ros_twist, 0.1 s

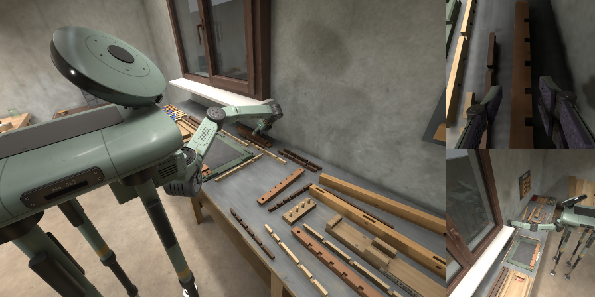R 861 336 53, 2 66 -75, 100 -4 0, 46. Base. Camera 94 -581 672, 41 75 -52, 84 -53 -12

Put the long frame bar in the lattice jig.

twist: {linear: {x: 0.000, y: 0.100, z: 0.000}, angular: {x: 0.00, y: 0.00, z: 0.00}}
gripper: {position: 0.046}
cmd_vel: {linear: {x: 0.000, y: 0.000}, angular: {z: 0.00}}
